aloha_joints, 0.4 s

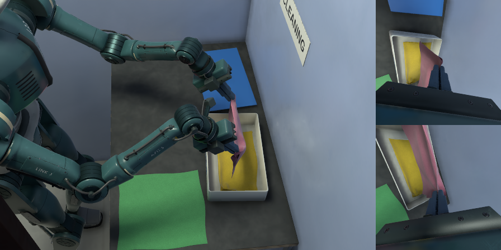R joints 47 4 -25 77 15 -81 111, 662 -104 200, 60 13 -79, 79 2 61, 2. L joints 48 6 -29 77 16 -80 117, 660 93 198, 61 -12 -78, 79 2 61, 2. Torso joints 480. Base. Camera 547 -782 1206, -1 60 -80, 100 2 0
[0.835, 0.099, -0.509, 1.351, 0.280, -1.403, 2.049, 0.02, 0.822, 0.077, -0.431, 1.345, 0.263, -1.421, 1.937, 0.02, 0.480, 0.000, 0.000, 0.000]

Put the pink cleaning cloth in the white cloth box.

[0.982, -0.008, -0.511, 0.879, 0.250, -1.063, 1.972, 0.03, 0.975, 0.022, -0.433, 0.893, 0.267, -1.087, 1.854, 0.03, 0.480, 0.000, 0.000, 0.000]
